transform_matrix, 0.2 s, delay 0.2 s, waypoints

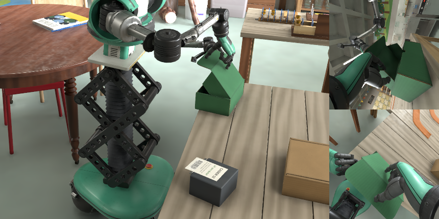R 424 -8 990, -44 9 -89, 89 16 -43, 59, tips 15 -4 125, 15 97 126, 6 43 74, -10 40 66, -21 39 60. L 426 100 917, 67 -59 -44, 24 74 -63, 15, tips 16 -25 125, 15 -65 125, 7 -45 71, -10 -41 64, -21 -39 58. Base. Camera 669 -1776 1710, -23 85 -48, 96 27 3
right matrix: -0.103 0.890 -0.444 0.424 0.983 0.158 0.088 -0.008 0.149 -0.427 -0.892 0.990; gripper: 0.059; thumb: 0.015 -0.004 0.125; index: 0.015 0.097 0.126; middle: 0.006 0.043 0.074; ring: -0.010 0.040 0.066; little: -0.021 0.039 0.060
left matrix: -0.701 0.235 0.674 0.426 -0.322 0.738 -0.593 0.100 -0.637 -0.632 -0.442 0.917; gripper: 0.015; thumb: 0.016 -0.025 0.125; index: 0.015 -0.065 0.125; middle: 0.007 -0.045 0.071; ring: -0.010 -0.041 0.064; little: -0.021 -0.039 0.058
base: 0.000 0.000 0.000

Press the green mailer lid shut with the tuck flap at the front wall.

right matrix: -0.103 0.890 -0.443 0.424 0.983 0.158 0.088 -0.007 0.149 -0.427 -0.892 0.990; thumb: 0.015 -0.004 0.124; index: 0.015 0.098 0.126; ring: -0.010 0.041 0.066; little: -0.022 0.039 0.059
left matrix: -0.711 0.232 0.664 0.410 -0.319 0.735 -0.598 0.113 -0.627 -0.637 -0.449 0.933; gripper: 0.012; thumb: 0.016 -0.027 0.125; index: 0.015 -0.064 0.124; middle: 0.007 -0.045 0.072; ring: -0.010 -0.041 0.065
base: 0.000 -0.001 0.001
